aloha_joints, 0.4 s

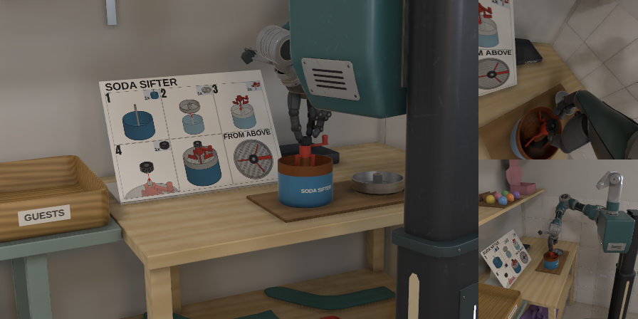R joints 103 44 -121 124 74 -102 161, 423 -206 162, 0 1 -100, 16 -99 -1, 31, tips 15 24 124, 24 69 125, 6 69 125, -10 40 66, -21 39 60. Torso joints 735. Base. Camera -696 827 466, 77 -59 -23, -61 -79 -3
[1.806, 0.762, -2.110, 2.171, 1.286, -1.774, 2.811, 0.32, 0.015, 0.024, 0.124, 0.024, 0.069, 0.125, 0.006, 0.069, 0.125, -0.010, 0.040, 0.066, -0.021, 0.039, 0.060, 0.735, 0.000, 0.000, 0.000]

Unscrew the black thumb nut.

[1.776, 0.756, -2.121, 2.161, 1.258, -1.759, 2.823, 0.19, 0.016, 0.035, 0.122, 0.023, 0.063, 0.124, 0.006, 0.063, 0.123, -0.010, 0.040, 0.064, -0.021, 0.039, 0.058, 0.735, 0.000, 0.000, 0.000]
